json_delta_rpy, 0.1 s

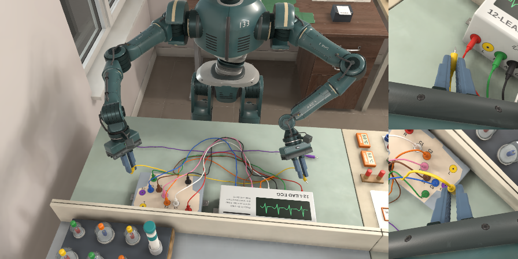R 663 -289 217, 30 18 -94, 80 -59 14, 10. L 522 321 63, 69 35 -64, 44 -90 -1, 10. Base. Camera 1301 48 1145, -66 -12 -74, -13 99 -4

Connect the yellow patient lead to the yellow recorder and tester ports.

{"right": {"position": {"x": 8.8, "y": 4.8, "z": -22.5}, "rotation": {"roll": 5.1, "pitch": -2.0, "yaw": -2.5}, "grip": 0.00}, "left": {"position": {"x": 3.2, "y": -5.9, "z": -2.6}, "rotation": {"roll": 0.3, "pitch": -0.4, "yaw": -4.7}, "grip": 0.00}}
